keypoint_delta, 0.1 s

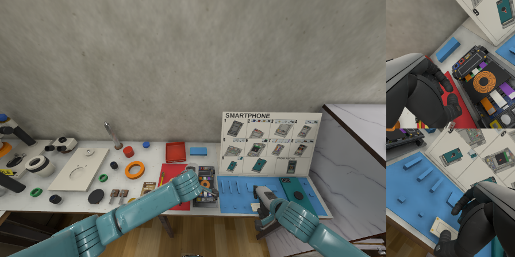R 253 623 205, 0 100 -1, 3 1 100, 20, tips 17 22 107, 17 71 108, 6 43 74. L 0 592 286, -1 100 0, -2 0 -100, 0, tips 17 -36 106, 18 -57 108, 7 -43 74. Base. Camera 646, 0 70 72, 100 0 0

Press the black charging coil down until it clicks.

R516508494500500495500500504t500500500i500500500m500500500 L540508499500500496500500505t500500500i500500500m500500500 B500500500
